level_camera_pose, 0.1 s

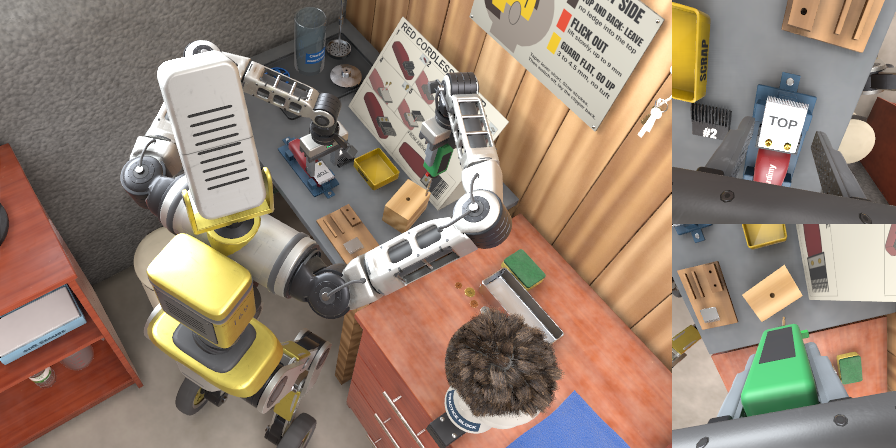R 288 1103 873, 0 100 0, 84 0 54, 42. L 37 1299 982, 0 100 0, -84 0 -55, 58. Base. Camera 1383, 5 85 53, 100 -5 0
R572776468500600500584500554042 L509825495500600500416500445058 B500500500

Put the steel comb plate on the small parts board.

R572776468500600500584500555032 L509826496500600500416501445058
